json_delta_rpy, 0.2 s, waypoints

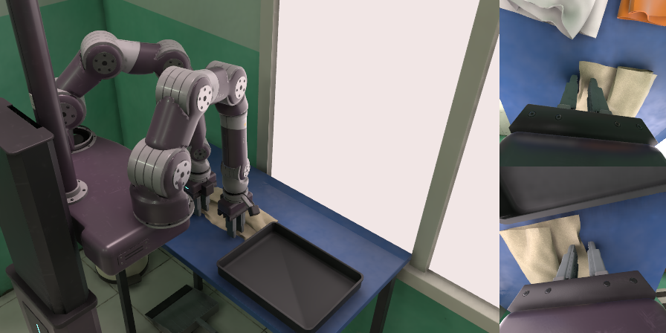R 359 -109 16, 0 0 -100, -100 -1 0, 23. L 353 35 15, 0 0 -100, 100 1 0, 22. Base. Camera -444 -913 1041, 60 56 -58, 69 -72 1

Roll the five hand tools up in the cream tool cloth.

{"right": {"position": {"x": -0.2, "y": 0.6, "z": -1.9}, "rotation": {"roll": 0.5, "pitch": 0.0, "yaw": -0.5}, "grip": 0.25}, "left": {"position": {"x": 0.5, "y": -0.3, "z": -1.8}, "rotation": {"roll": 0.1, "pitch": -0.5, "yaw": 0.0}}, "base": {"forward": 0.1, "left": -0.3, "turn_left": 0.0}}
